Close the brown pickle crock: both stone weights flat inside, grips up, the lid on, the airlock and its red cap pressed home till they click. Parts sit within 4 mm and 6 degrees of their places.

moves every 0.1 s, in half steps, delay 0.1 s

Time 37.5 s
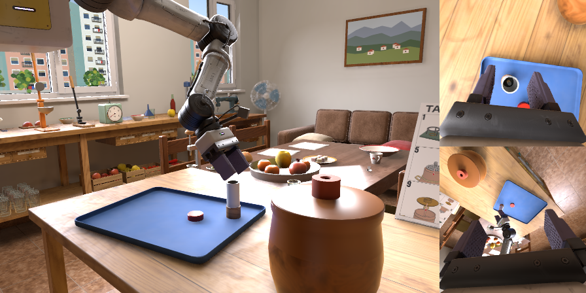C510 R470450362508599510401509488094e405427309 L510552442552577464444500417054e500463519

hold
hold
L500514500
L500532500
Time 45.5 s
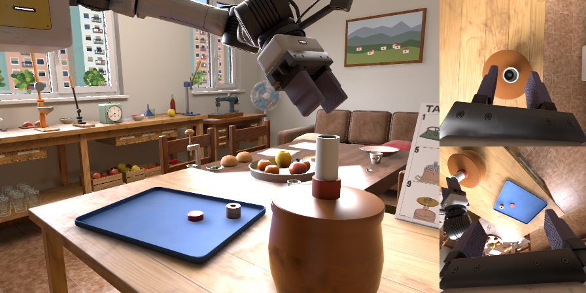C510 R470450362508599510401509488094e405427309 L536508372541577451423500436046e518466478

L432544594502494502500
L434560596500494502500
L435566592500494500500
L435572592500494500500
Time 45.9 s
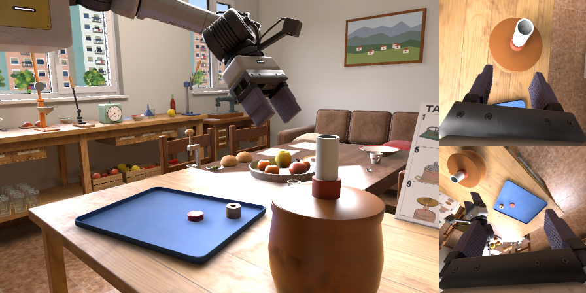C510 R470450362508599510401509488094e405427309 L522518392543577453426500432060e513468494

L437574588500492500500
L440578587502494500500
L440580585502494502500
L440582585500494502500e475508538
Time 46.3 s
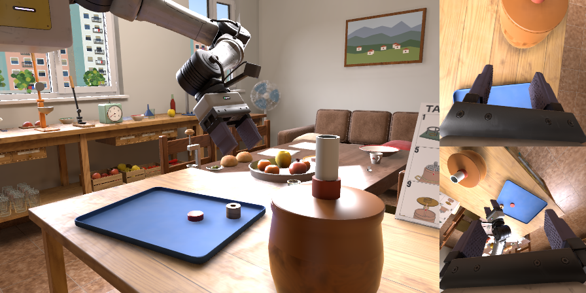C510 R470450362508599510401509488094e405427309 L508534410545577456430500429060e507470506

L440584585500494500500
L443584581502494500500
L443586579
L449580568502496502500
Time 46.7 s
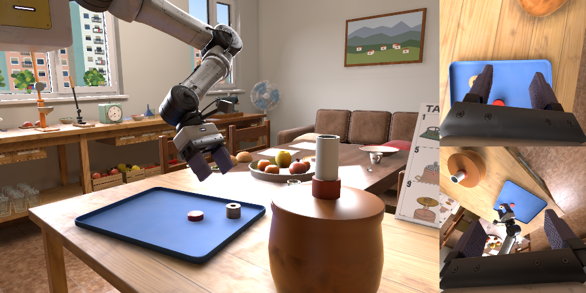C510 R470450362508599510401509488094e405427309 L496552428547578458433500426060e501474512

L457572557
L471554539
L483536525
L494518511
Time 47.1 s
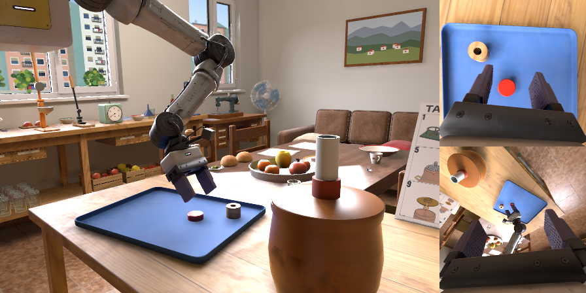C510 R470450362508599510401509488094e405427309 L488565439546578459434500425060e497479514

L497506504
L500500500
hold
hold
hold
